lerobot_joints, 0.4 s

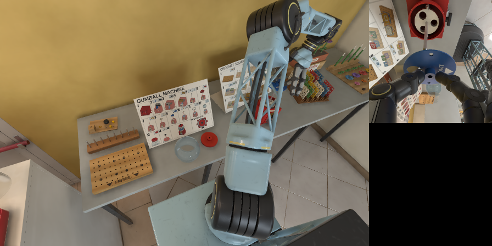R joints 33 55 -45 70 42 96 101, 508 -568 307, -3 43 -90, -100 -1 3, 18, tips 0 -22 176, 30 103 172, 0 19 178, -30 109 169. Torso joints 627. Base. Camera 8 176 921, 56 -23 -80, -38 -93 0
{"j1.pos": 33.0, "j2.pos": 54.9, "j3.pos": -45.4, "j4.pos": 69.7, "j5.pos": 41.6, "j6.pos": 95.8, "j7.pos": 101.0, "grip.pos": 12, "thumb_x.pos": 0.0, "thumb_y.pos": -22.5, "thumb_z.pos": 176.0, "index_x.pos": 30.3, "index_y.pos": 102.8, "index_z.pos": 172.2, "middle_x.pos": 0.0, "middle_y.pos": 18.8, "middle_z.pos": 178.3, "ring_x.pos": -30.3, "ring_y.pos": 109.5, "ring_z.pos": 169.3, "t1.pos": 627.3, "forward.pos": 0.0, "left.pos": 0.0, "turn_left.pos": 0.0}

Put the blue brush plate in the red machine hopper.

{"j1.pos": 35.8, "j2.pos": 58.3, "j3.pos": -44.7, "j4.pos": 62.4, "j5.pos": 42.1, "j6.pos": 98.0, "j7.pos": 103.6, "grip.pos": 2, "thumb_x.pos": 0.0, "thumb_y.pos": -19.4, "thumb_z.pos": 174.7, "index_x.pos": 30.3, "index_y.pos": 109.4, "index_z.pos": 167.8, "middle_x.pos": 0.0, "middle_y.pos": 14.2, "middle_z.pos": 176.9, "ring_x.pos": -30.3, "ring_y.pos": 113.1, "ring_z.pos": 166.8, "t1.pos": 627.4, "forward.pos": 0.0, "left.pos": 0.0, "turn_left.pos": 0.0}
